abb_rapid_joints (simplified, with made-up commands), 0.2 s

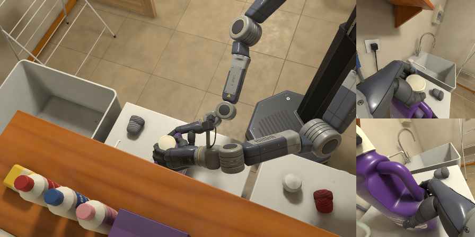R joints -18 52 -67 30 -31 -43 171, 706 111 90, 65 59 -48, 68 -73 4, 82, tips 16 -6 125, 20 91 125, 3 90 126, -13 88 122, -28 89 109. L joints 23 56 -30 55 66 -51 12, 733 137 273, 18 -75 -64, -98 -10 -17, 46, tips 19 -15 124, 21 -76 125, 4 -77 125, -13 -74 121, -28 -74 109. Torso joints 693. Camera 733 517 1214, -6 -43 -90, -92 37 -11
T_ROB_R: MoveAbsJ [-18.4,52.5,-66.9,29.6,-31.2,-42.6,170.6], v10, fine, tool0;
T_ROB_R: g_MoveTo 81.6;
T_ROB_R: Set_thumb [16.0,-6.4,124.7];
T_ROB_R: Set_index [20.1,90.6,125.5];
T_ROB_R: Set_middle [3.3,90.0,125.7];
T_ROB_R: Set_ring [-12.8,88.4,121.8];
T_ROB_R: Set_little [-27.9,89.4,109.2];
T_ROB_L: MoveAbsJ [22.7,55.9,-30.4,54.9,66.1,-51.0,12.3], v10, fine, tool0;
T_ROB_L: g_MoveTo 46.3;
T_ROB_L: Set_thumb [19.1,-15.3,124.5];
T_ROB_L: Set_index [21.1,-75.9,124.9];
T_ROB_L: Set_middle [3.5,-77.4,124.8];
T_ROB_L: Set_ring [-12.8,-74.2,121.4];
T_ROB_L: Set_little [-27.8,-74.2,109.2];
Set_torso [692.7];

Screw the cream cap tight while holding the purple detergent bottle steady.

T_ROB_R: MoveAbsJ [-17.6,52.4,-66.8,30.4,-30.5,-41.4,169.6], v20, fine, tool0;
T_ROB_R: g_MoveTo 66.7;
T_ROB_R: Set_thumb [15.3,21.5,127.6];
T_ROB_R: Set_index [20.0,70.0,124.7];
T_ROB_R: Set_middle [3.5,80.0,124.7];
T_ROB_R: Set_ring [-12.4,83.9,121.9];
T_ROB_R: Set_little [-27.9,89.5,109.2];
T_ROB_L: MoveAbsJ [22.6,56.5,-29.9,53.6,67.7,-51.8,10.4], v30, fine, tool0;
T_ROB_L: g_MoveTo 31.8;
T_ROB_L: Set_thumb [7.1,-48.3,114.5];
T_ROB_L: Set_index [21.0,-60.7,121.9];
T_ROB_L: Set_middle [3.8,-67.6,122.3];
T_ROB_L: Set_ring [-11.6,-69.7,121.0];
T_ROB_L: Set_little [-27.7,-74.1,109.2];
